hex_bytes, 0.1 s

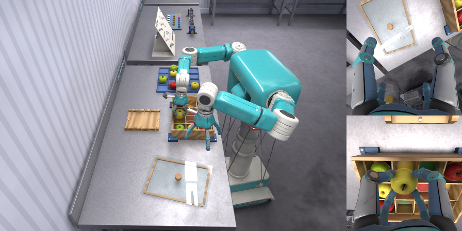R 34 958 1097, -5 100 -1, 71 5 70, 48, tips 0 -31 123, 29 0 122, 0 30 123, -30 0 123. L 121 772 734, 0 100 0, -20 0 98, 126, tips 0 73 123, 73 0 123, 0 -73 123, -73 0 123. Base. Camera 1067, 0 67 74, 100 0 0

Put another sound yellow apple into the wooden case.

7FC8158587EA8137FFBD8800800800800800800800800800800800800800800800800800800000800800800800800800800800800800800800800800800
